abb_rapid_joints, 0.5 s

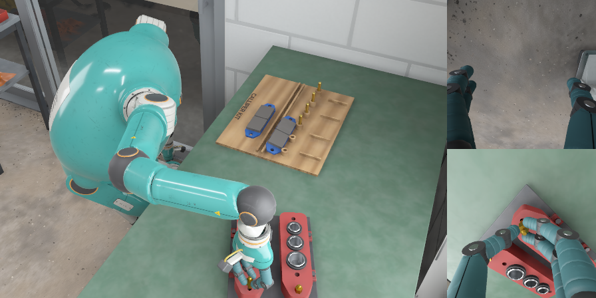R joints 112 129 -79 69 104 -101 -158, 298 -717 937, 0 -1 -100, -59 80 -1, 3, tips 0 -11 145, 12 10 146, -12 7 146. L joints 11 38 -45 66 -164 26 -46, 85 354 217, 0 1 -100, 0 -100 -1, 126, tips 0 75 145, 12 -74 147, -12 -74 147. Torso joints 309. Base. Camera 191 -1252 1812, 7 73 -68, 100 -10 0
T_ROB_R: MoveAbsJ [112.1,128.5,-79.4,69.3,104.5,-100.6,-157.5], vmax, fine, tool0;
T_ROB_R: g_MoveTo 2.5;
T_ROB_R: Set_thumb [0.0,-10.9,144.7];
T_ROB_R: Set_index [11.5,10.1,146.4];
T_ROB_R: Set_middle [-11.5,7.5,146.0];
T_ROB_L: MoveAbsJ [11.0,37.5,-45.1,65.9,-164.1,26.4,-46.0], vmax, fine, tool0;
T_ROB_L: g_MoveTo 126.1;
T_ROB_L: Set_thumb [0.0,75.1,145.4];
T_ROB_L: Set_index [11.5,-74.1,146.5];
T_ROB_L: Set_middle [-11.5,-74.1,146.5];
Set_torso [308.6];
Set_base [0.0,0.0,0.0];

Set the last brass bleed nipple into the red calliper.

T_ROB_R: MoveAbsJ [112.4,129.2,-81.1,70.7,105.1,-99.0,-164.2], vmax, fine, tool0;
T_ROB_R: g_MoveTo 0.0;
T_ROB_R: Set_thumb [0.0,-4.9,142.4];
T_ROB_R: Set_index [11.5,2.0,143.3];
T_ROB_R: Set_middle [-11.5,5.6,145.4];
